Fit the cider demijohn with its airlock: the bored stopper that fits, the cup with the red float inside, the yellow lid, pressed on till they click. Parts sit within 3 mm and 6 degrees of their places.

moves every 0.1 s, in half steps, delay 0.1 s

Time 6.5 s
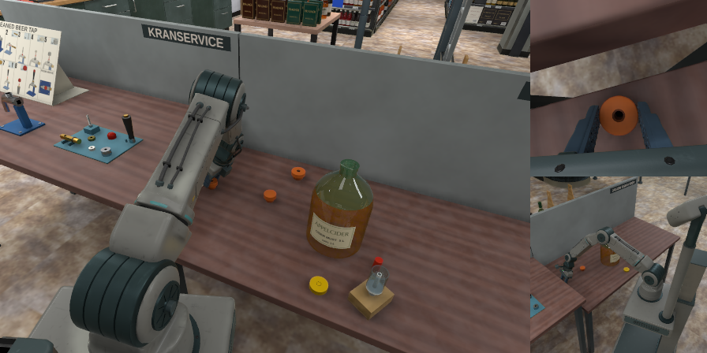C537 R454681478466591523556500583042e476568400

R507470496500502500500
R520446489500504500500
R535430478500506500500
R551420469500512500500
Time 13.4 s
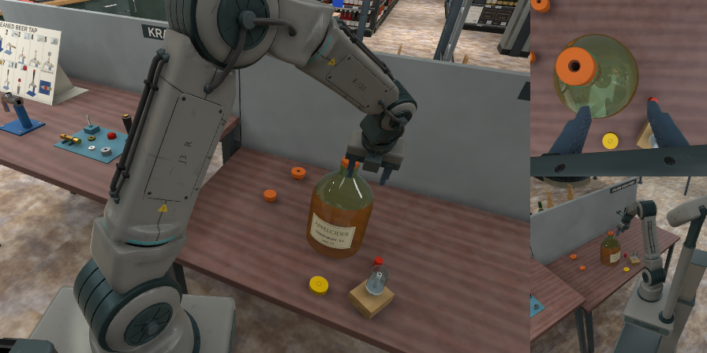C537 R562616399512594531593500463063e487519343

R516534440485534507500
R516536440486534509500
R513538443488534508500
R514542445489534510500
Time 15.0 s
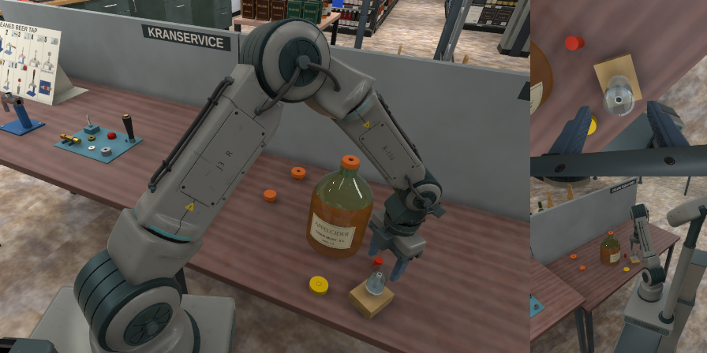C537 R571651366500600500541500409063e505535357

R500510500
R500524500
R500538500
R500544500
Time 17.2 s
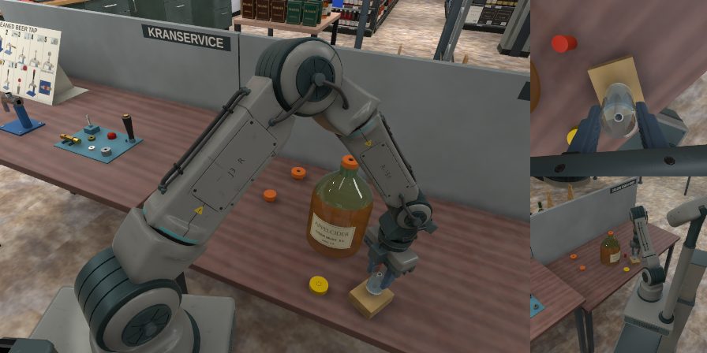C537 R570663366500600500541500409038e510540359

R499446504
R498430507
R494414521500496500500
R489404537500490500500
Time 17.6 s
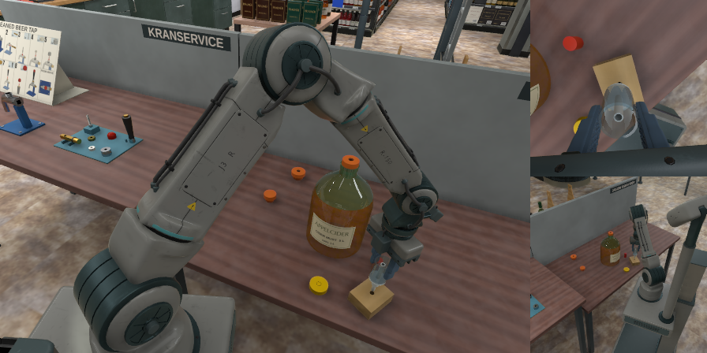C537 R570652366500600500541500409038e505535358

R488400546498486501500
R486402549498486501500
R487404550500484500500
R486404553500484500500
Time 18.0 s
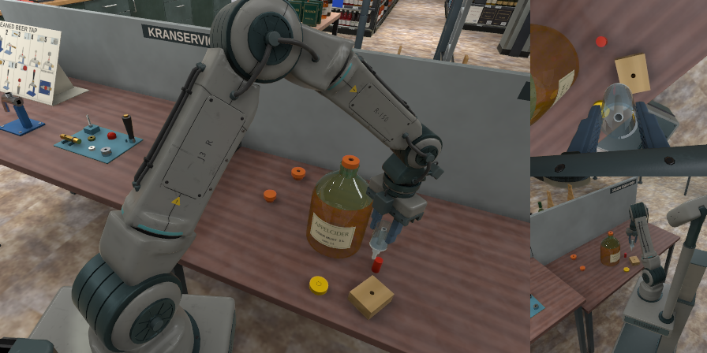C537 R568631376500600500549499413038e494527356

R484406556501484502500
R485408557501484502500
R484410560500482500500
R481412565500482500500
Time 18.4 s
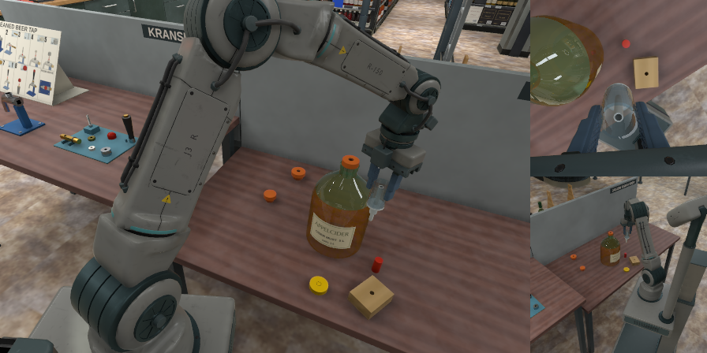C537 R564611387500600500559500419038e488523354

R479420572500484500500
R479430578500486500500
R478444583500488500500
R476458583500490500500
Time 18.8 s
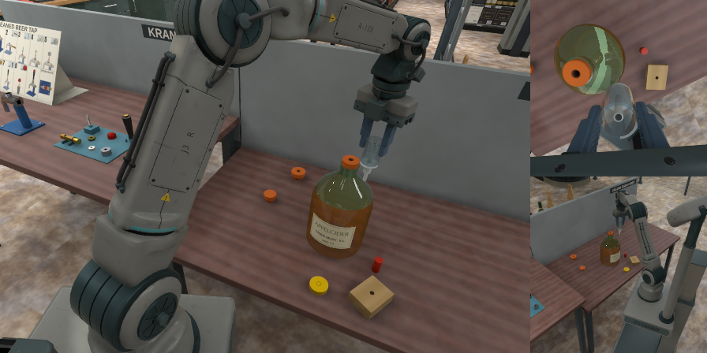C537 R560593402500600499568499427038e486524356

R482476567
R489490544
R495498518503500501500
R497500505
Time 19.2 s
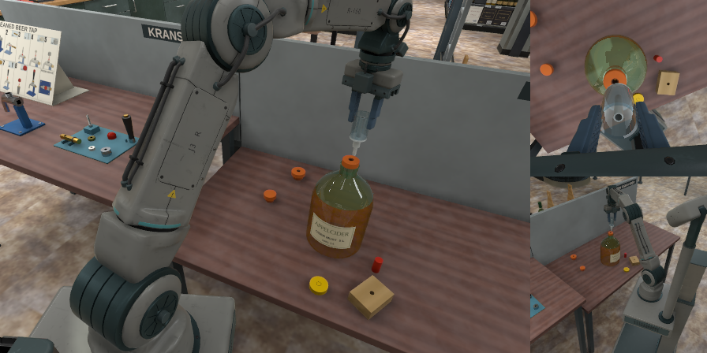C537 R556587416500600499571499430038e486528363

hold
hold
R500512500
R497522499
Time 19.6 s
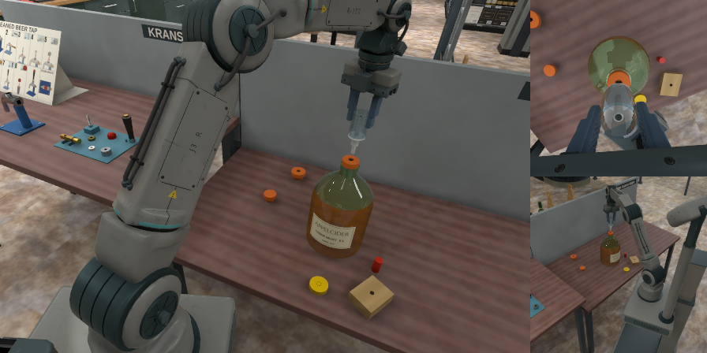C537 R555587417500600500571500430040e487528363

R498528501
R498530501
R500532500
R500532500
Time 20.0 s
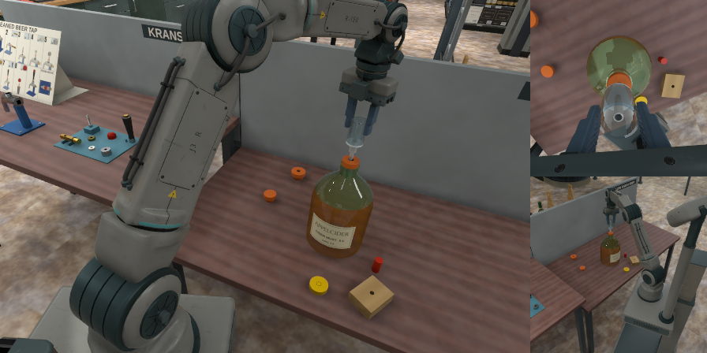C537 R555592417500600500571500430040e486528363

R500530500
R500528500499500503500
R500526500
R500534500497500503500
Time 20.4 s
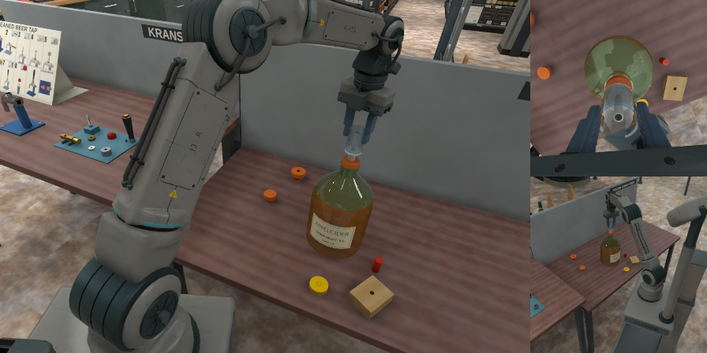C537 R555597417500600500571500430040e487528364

R500536500
hold
hold
R500524500
R500514500499500503500
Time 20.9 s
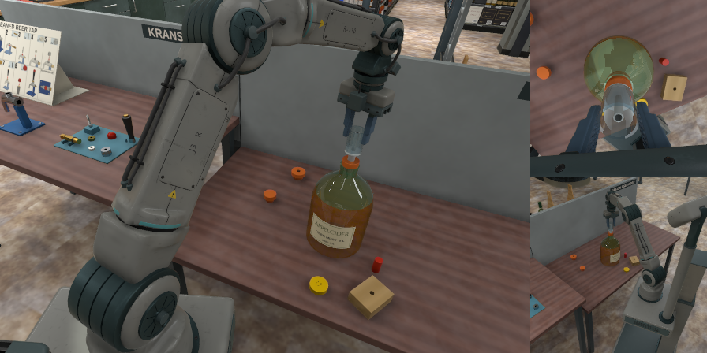C537 R555598417500600500572500430040e487529364

R500508500500500500500
R500502500
R500500500
R500498500
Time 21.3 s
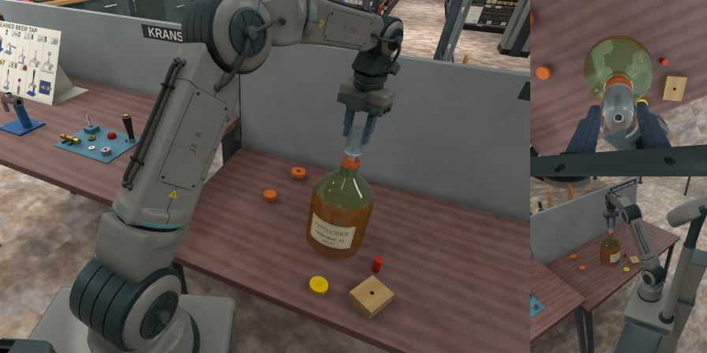C537 R555598417500600500572500430040e486528364

hold
hold
R499498498500500500515
hold
hold
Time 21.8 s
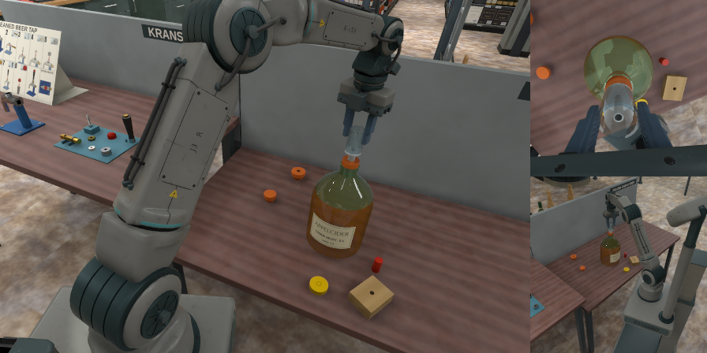C537 R555597417500600500572500430055e486528364

hold
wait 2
R500486500
R502470499
R506452494
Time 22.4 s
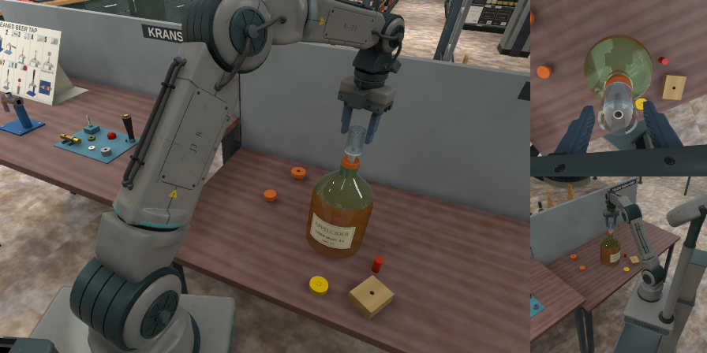C537 R555595417500600500572500430055e486528363

R514446485502500499489
R531458465502496499500
R546478447500494500500
R552498445500490500500
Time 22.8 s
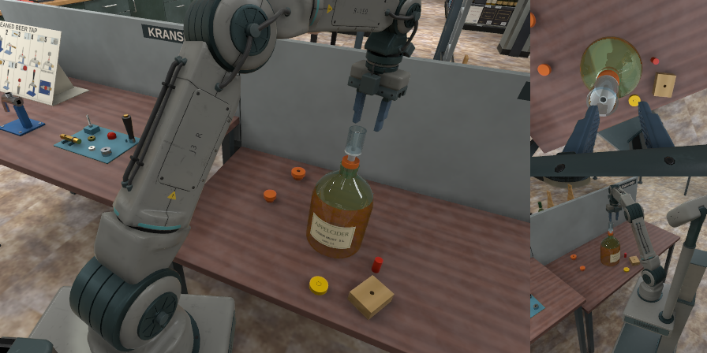C537 R560586412501600500573500431044e488527361

R543512452502486499500
R531528465501484497500
R521542474501482497500
R520566479503476497500
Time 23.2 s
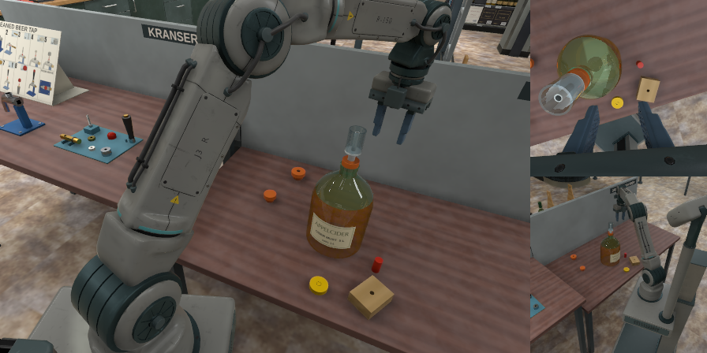C537 R568588403501600501578500438044e492527357

R526582475505470496500
R526592471506466498500
R524596471504464499500e525514500
R522596476506464498500
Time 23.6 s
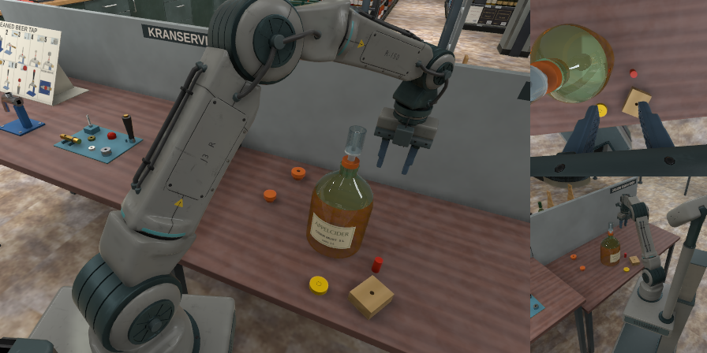C537 R574608397502600505591500459044e496528355

R520598479506464498500
R519598479506464498500
R515600482506464498500
R512598486506464498500
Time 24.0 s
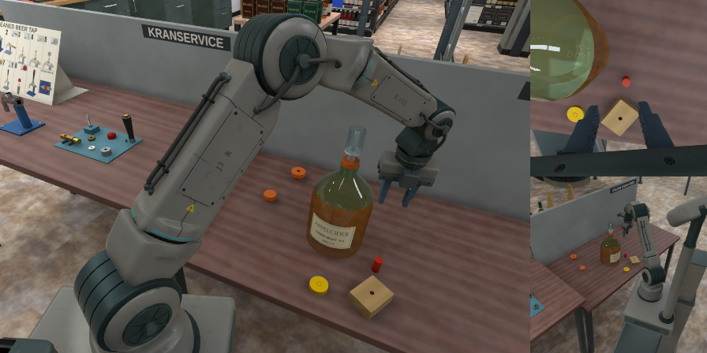C537 R578629392501600509599500485044e503533355

R512600486506464498500
R509602489504466501500
R506602492504468501500
R504596494504476499500
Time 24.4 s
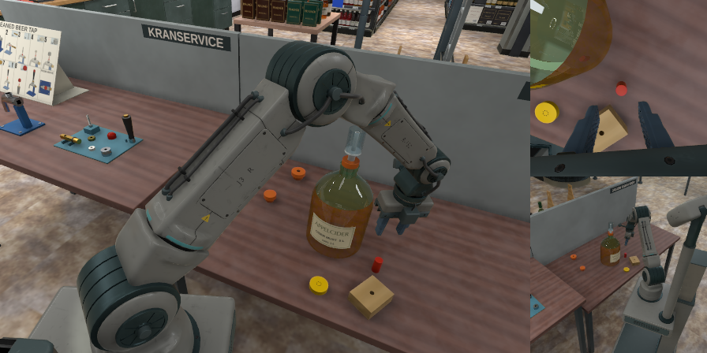C537 R581651390498599512599501512044e514541354

R503588495504484499500
R502566499502492499500
R502542499
R498518501
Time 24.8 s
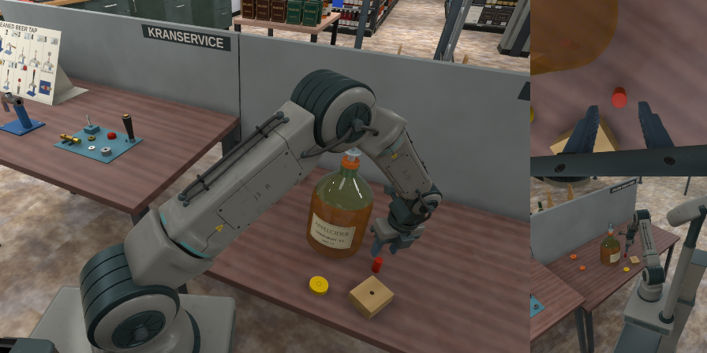C537 R581668389497599514597500522044e523550354

hold
R500498500
hold
hold
R500500500
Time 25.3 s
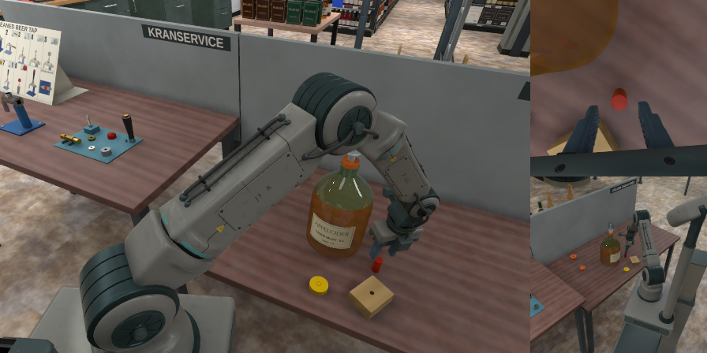C537 R581669389497599514598500522044e523552354

R501508502
R499520504
R499530504
R499534504
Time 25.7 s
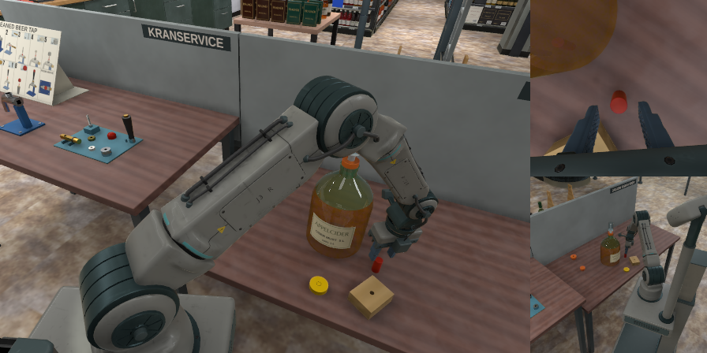C537 R581671389497599514598500522044e524553355

R499526503
hold
R500502500
R500500500500500500475
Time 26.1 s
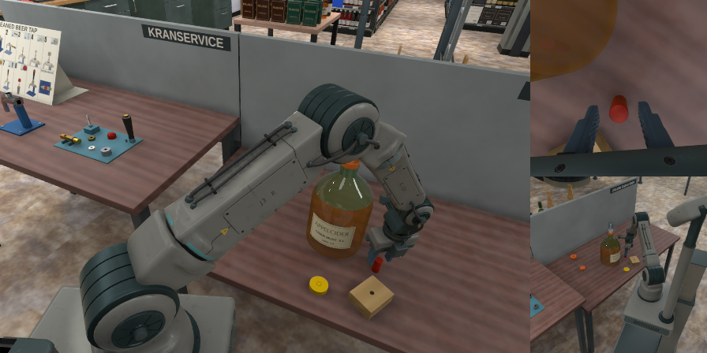C537 R581676390497599514598500522044e526556356

hold
hold
hold
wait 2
R500486500
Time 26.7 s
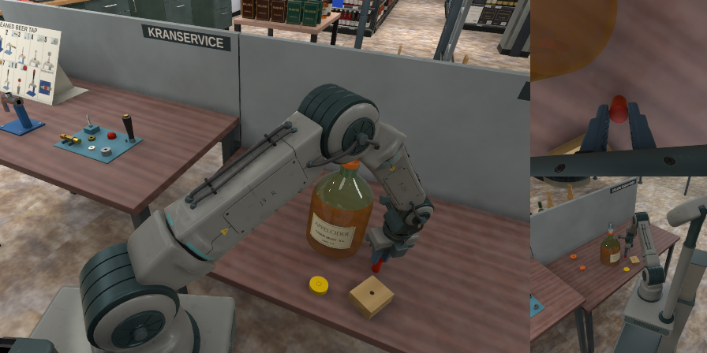C537 R581676390497599514598500522021e526556356

R500468500
R500440500500504500500
R498418501500510500500
R498402501500516500500e457446497
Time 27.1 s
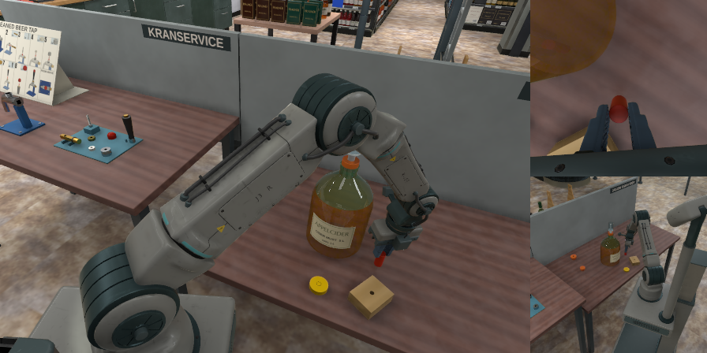C537 R581667390498599514598500520021e524552355

R499396503500522500500
R499394503498528501500
R499392503499532503500
R499394504500532500500
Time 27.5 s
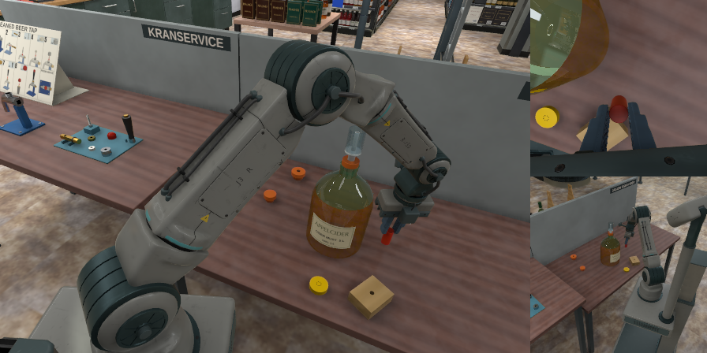C537 R581648390500599514600500505021e514540354

R497394505500532500500
R494394506500532500500
R494394508500532500500
R493394511498532501500
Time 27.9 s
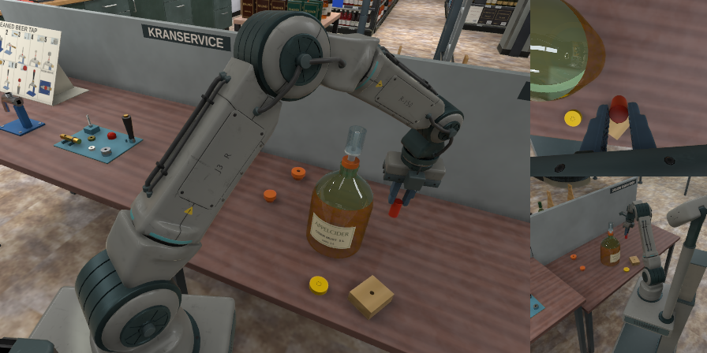C537 R580622392504599514597500478021e504531352

R489396512499530503500
R487398517500530500500
R483400520500532500500
R471408535500532500500
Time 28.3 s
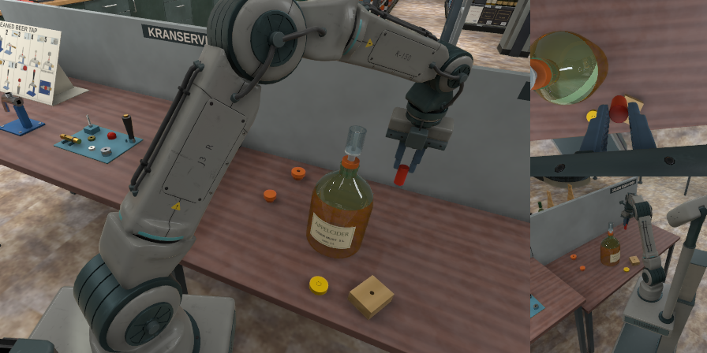C537 R577599395507599513590500456021e496526351

R460420545500530500500
R449432556500528500500
R442444563500526500500
R440462568498520501500
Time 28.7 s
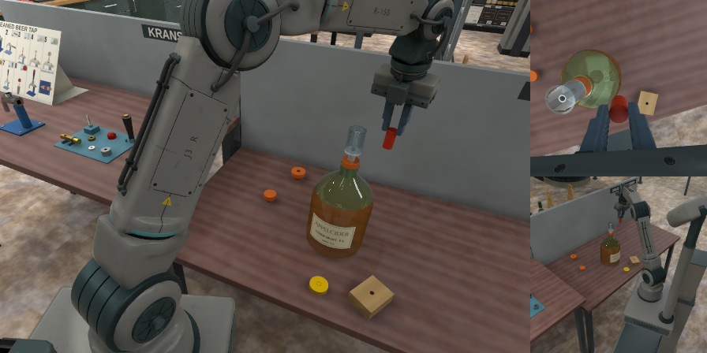C537 R570584403509599511579500439021e488523352

R441476565498514501500
R455490550
R472496530
R487498513
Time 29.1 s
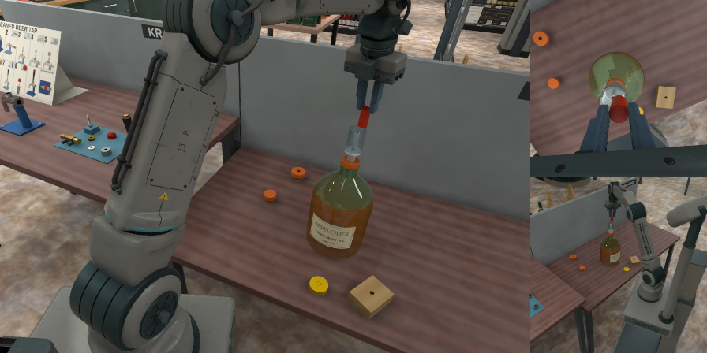C537 R557578417510599509572499430021e483522356

hold
hold
hold
hold
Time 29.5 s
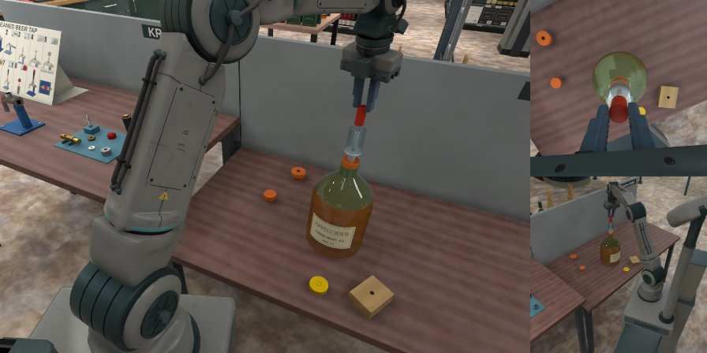C537 R556578418510599510572499430021e482522356

R500510500
R500520500
R500526500
R500530500
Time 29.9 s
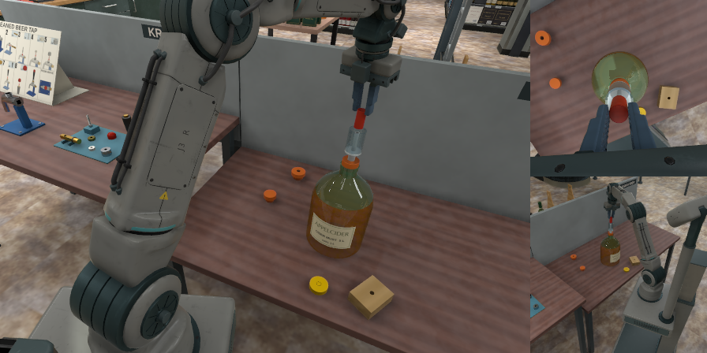C537 R556580418510599510572500430021e482522356

R500530500
R500530500
R499530498
R499528498
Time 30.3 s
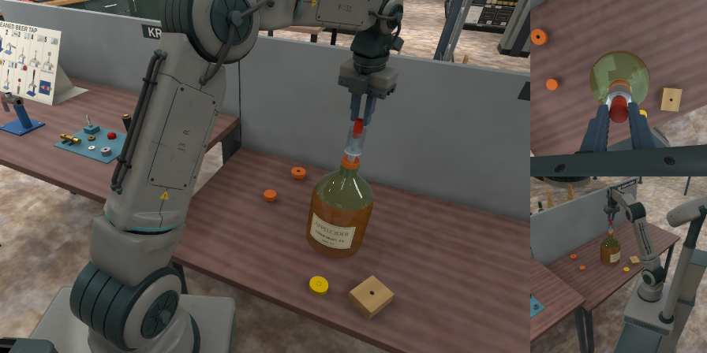C537 R556587418510599510572500430021e482523357

R500520500
R501512502
hold
hold
